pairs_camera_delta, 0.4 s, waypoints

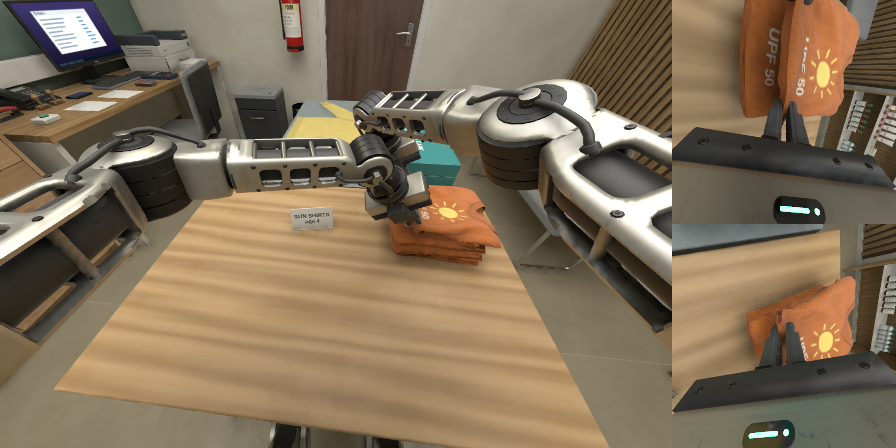R 182 -101 577, 53 60 60, 85 -29 -45, 7. L 167 -11 488, 56 40 72, 83 -25 -51, 7. Base. Head 0 46. Camera 451, 0 -70 -72

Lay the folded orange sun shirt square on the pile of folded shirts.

R: position x=-7 y=+15 z=+16 rotation rx=+0.3 ry=-1.2 rz=+1.3 grip=-3 | L: position x=-7 y=+15 z=+15 rotation rx=+0.4 ry=-2.4 rz=+1.8 grip=-3 | base forward=+0 left=+0 turn_left=+0.0 | head pan=-0.1 tilt=-0.1
